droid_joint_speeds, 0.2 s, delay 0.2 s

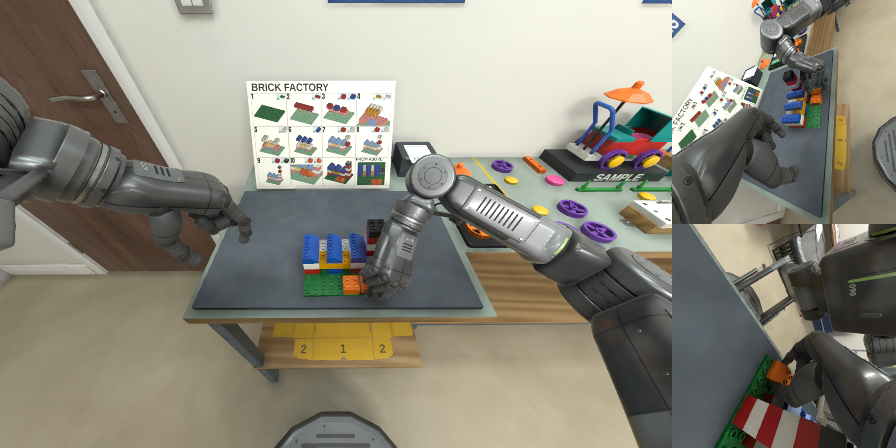R joints 83 36 -65 101 119 -96 -122, 409 -66 38, 9 50 -86, -100 2 -10, 15, tips 14 26 124, 15 67 125, 6 45 63, -10 43 56, -22 41 51. L joints 115 65 -69 129 106 -75 15, 380 163 188, 1 0 -100, -59 81 -1, 32, tips 14 -14 124, 15 -79 125, 7 -44 74, -10 -40 66, -22 -39 60. Torso joints 158. Base. Head 0 34. Camera 183 1 436, 70 0 -72, 0 -100 0

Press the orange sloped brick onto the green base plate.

[-0.01, 0.01, 0.00, 0.00, 0.00, 0.00, -0.01, 0.99, -0.008, -0.002, -0.001, 0.000, 0.000, 0.000, 0.000, 0.000, -0.006, 0.000, 0.000, 0.000, 0.000, 0.000, 0.000, 0.00, 0.00, 0.00, 0.00, 0.00, 0.00, 0.00, 0.66, 0.000, 0.000, 0.000, 0.000, 0.000, 0.000, 0.000, 0.000, 0.000, 0.000, 0.000, 0.000, 0.000, 0.000, 0.000, 0.000, 0.000, 0.000, 0.00, 0.00, 0.00]
